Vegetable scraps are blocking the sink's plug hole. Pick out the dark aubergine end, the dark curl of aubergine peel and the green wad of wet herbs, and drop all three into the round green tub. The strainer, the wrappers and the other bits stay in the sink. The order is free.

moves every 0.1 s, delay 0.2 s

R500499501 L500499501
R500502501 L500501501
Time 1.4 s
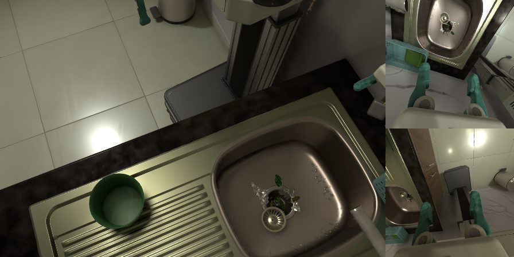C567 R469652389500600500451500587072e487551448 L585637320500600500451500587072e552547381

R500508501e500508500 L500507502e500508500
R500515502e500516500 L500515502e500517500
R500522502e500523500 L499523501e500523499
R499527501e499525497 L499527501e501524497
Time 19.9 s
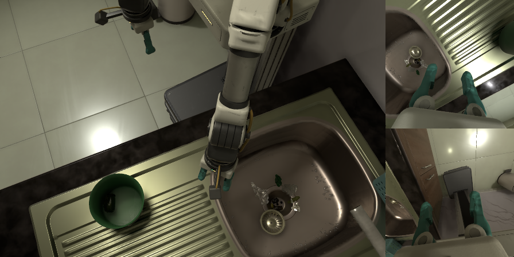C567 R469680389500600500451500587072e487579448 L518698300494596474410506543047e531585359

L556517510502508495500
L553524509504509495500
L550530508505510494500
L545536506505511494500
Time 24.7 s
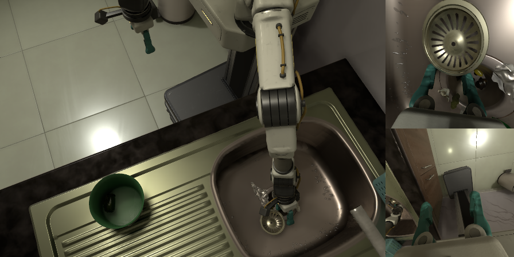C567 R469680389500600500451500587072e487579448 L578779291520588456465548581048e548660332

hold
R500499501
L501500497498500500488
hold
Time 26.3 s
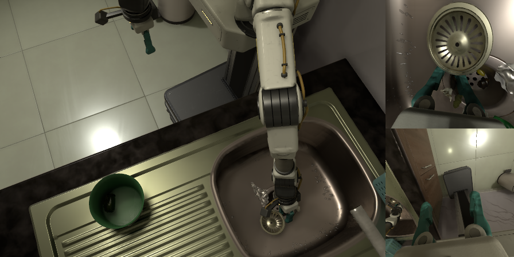C567 R469680389500600500451500587072e487579448 L578778290519588456465548581018e548659332

hold
hold
L500499501
L500499502
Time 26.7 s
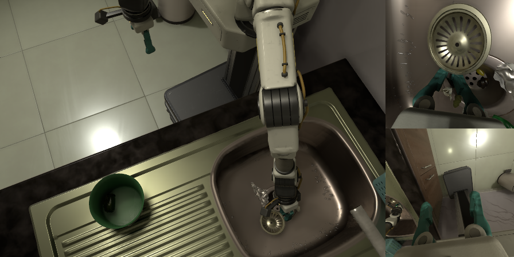C567 R469680389500600500451500587072e487579448 L578778290519588456465548581007e548659332

L499499502503500502500
L499499502509500504505
L500498501513500505500
L500498501514500506500
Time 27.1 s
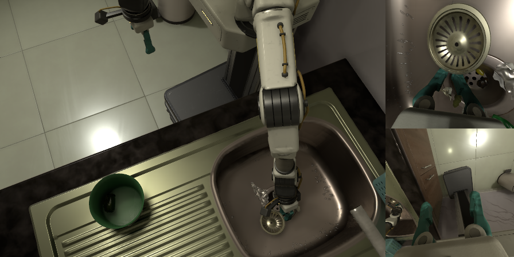C567 R469680389500600500451500587072e487579448 L578778290518588457465547581007e549658332

L501498500512500505500
L501498500509500504495
L500498501506500503500
hold
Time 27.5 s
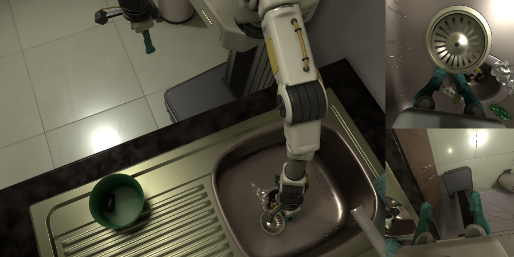C567 R469680389500600500451500587072e487579448 L577778290512595473462530588012e560656333

hold
hold
hold
hold
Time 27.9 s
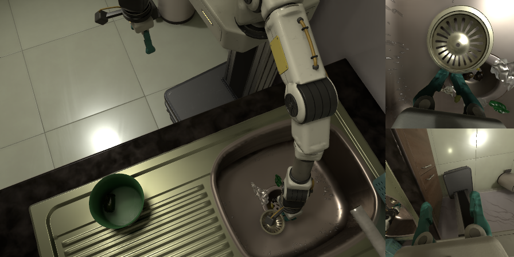C567 R469680389500600500451500587072e487579448 L578777290510597478462524589004e564656334

hold
L500499501500500500495
hold
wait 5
L500498504502504501507
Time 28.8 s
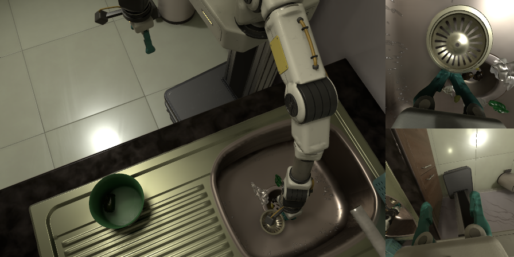C567 R469680389500600500451500587072e487579448 L578777290509597478462524589000e564656334

L499497508504507501500
L498497513507511502500
L497497515509514503500
L499498514509517503500
L499500513508518502500
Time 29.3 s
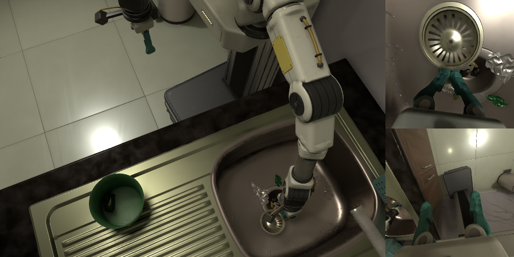C567 R469680389500600500451500587072e487579448 L577777293507598483469518593000e567655335

L499503511507518501500
L498504510506518501500
L499505509505517500500
L499505507505515500500
